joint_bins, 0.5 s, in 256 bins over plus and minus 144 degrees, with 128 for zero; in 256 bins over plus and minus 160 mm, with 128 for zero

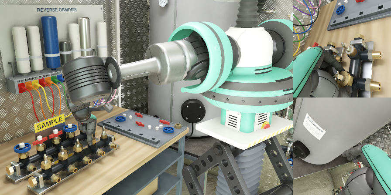R joints 66 118 -15 137 106 -94 58, 264 -355 486, -1 0 -100, 88 -48 -1, 96, tips 15 -12 123, 21 106 124, 4 106 125, -13 107 122, -28 104 102. L joints 44 87 -71 107 95 -28 -26, 412 356 83, 0 1 -100, -81 59 1, 15, tips 15 -24 124, 15 -65 125, 7 -44 70, -10 -40 62, -21 -40 56. Torso joints 335. Base. Camera -505 753 597, 77 -56 -32, -58 -81 1

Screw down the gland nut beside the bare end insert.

128 128 128 128 128 128 128 255 128 128 128 128 128 128 128 128 128 128 128 128 128 128 128 135 117 127 110 147 98 78 1 128 128 128 128 128 128 128 128 125 128 128 126 128 127 125 128 128 128 128
